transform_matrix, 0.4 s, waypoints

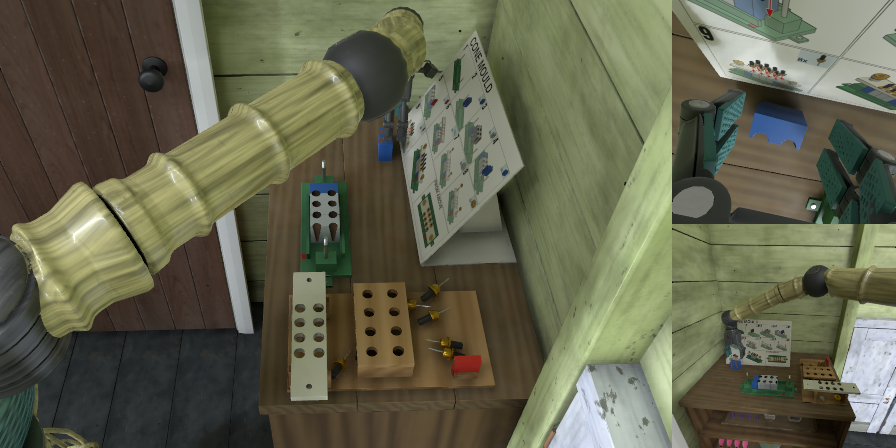R 971 -398 911, -1 0 -100, -95 -31 1, 78. Base. Camera -162 -662 1852, 63 22 -74, 33 -94 0
matrix: 0.305 -0.952 -0.007 0.971 -0.952 -0.305 -0.002 -0.398 0.000 0.007 -1.000 0.911; gripper: 0.078
base: 0.000 0.000 0.000

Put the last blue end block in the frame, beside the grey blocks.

matrix: 0.313 -0.950 -0.005 0.973 -0.950 -0.313 -0.003 -0.396 0.001 0.006 -1.000 0.864
